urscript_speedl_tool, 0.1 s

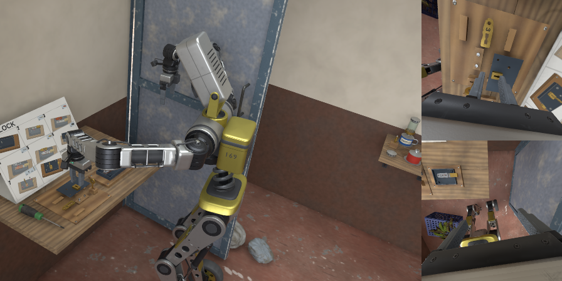R -74 853 1693, 0 100 0, 28 0 96, 110. L -389 1112 1348, 0 100 0, -88 0 47, 30. Base. Camera 2005, 8 53 85, 99 -14 0

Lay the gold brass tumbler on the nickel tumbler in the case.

speedl(in_tool([0.000, 0.000, 0.000, 0.00, 0.00, 0.00]), a=5) # right
rq_move(0) # right
speedl(in_tool([0.179, -0.069, -0.002, 0.00, 0.00, 0.00]), a=5) # left
rq_move(184) # left
set_base([0.000, 0.000, 0.00])
